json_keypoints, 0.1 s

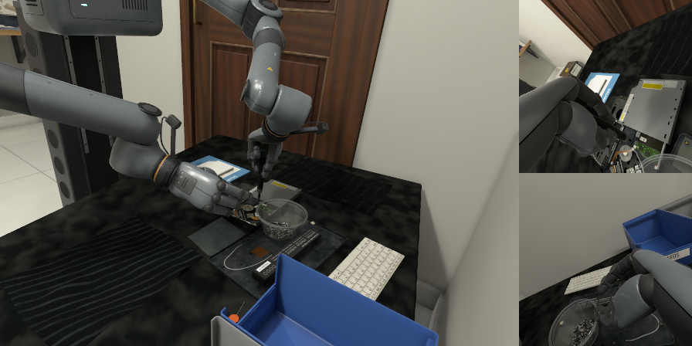R 541 -29 638, 30 81 -50, 94 -35 1, 8, tips 16 29 123, 25 64 125, 6 44 75, -13 40 67. L 489 129 622, -8 -3 -100, 83 -55 -5, 7, tips 16 -34 123, 24 -57 124, 6 -59 124, -14 -43 56. Base. Camera 883 -468 960, -50 74 -44, 81 59 7
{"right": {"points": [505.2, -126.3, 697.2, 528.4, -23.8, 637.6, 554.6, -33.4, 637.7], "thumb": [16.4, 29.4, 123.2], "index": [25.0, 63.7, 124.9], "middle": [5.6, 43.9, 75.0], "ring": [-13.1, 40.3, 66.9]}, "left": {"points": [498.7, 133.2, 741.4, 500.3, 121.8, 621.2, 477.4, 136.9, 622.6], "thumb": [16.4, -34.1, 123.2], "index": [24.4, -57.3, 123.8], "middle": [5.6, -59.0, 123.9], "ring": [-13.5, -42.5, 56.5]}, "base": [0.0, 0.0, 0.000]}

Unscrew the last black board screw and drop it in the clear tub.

{"right": {"points": [505.0, -125.7, 697.2, 528.1, -23.2, 637.4, 554.2, -32.8, 637.6], "thumb": [16.5, 29.4, 123.7], "index": [25.0, 63.0, 124.9], "middle": [5.6, 43.9, 75.2], "ring": [-13.2, 40.3, 67.0]}, "left": {"points": [496.9, 132.3, 740.4, 496.0, 123.5, 620.3, 480.2, 135.8, 621.2], "thumb": [21.8, -69.2, 106.1], "index": [23.5, -38.8, 115.5], "middle": [5.6, -40.4, 113.8], "ring": [-13.4, -42.4, 56.6]}, "base": [0.0, 0.1, 0.000]}
